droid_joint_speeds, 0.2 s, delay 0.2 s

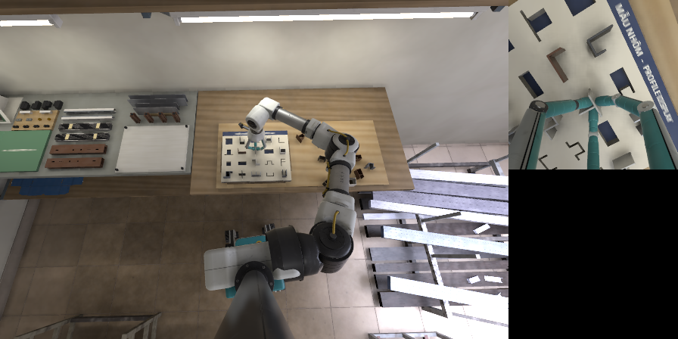R joints 69 32 -82 80 -108 82 -66, 567 -95 900, 3 1 -100, 40 -91 0, 3, tips 0 -7 199, 8 5 199, -6 4 199. Torso joints 475. Base. Camera 34 -15 1974, 36 -5 -93, -14 -99 0

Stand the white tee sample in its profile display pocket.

[-0.02, -0.01, -0.01, -0.02, -0.01, -0.03, -0.01, 1.00, 0.000, 0.000, 0.000, 0.000, 0.000, 0.000, 0.000, 0.000, 0.000, 0.000, 0.000, 0.000, 0.00]
